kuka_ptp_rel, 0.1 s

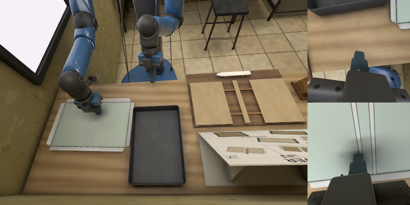R joints -22 40 57 0 -97 4, 618 6 12, 1 0 -100, 32 -95 0, 0. L joints -6 -9 134 -10 -104 2, 421 216 70, 37 13 -92, 2 -99 -13, 0. Torso joints 624. Base. Camera 803 396 620, -43 -22 -88, -31 95 -9

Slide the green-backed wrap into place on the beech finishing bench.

R: PTP_REL {A1 -0.28, A2 -1.11, A3 2.00, A4 0.00, A5 -0.88, A6 0.27}
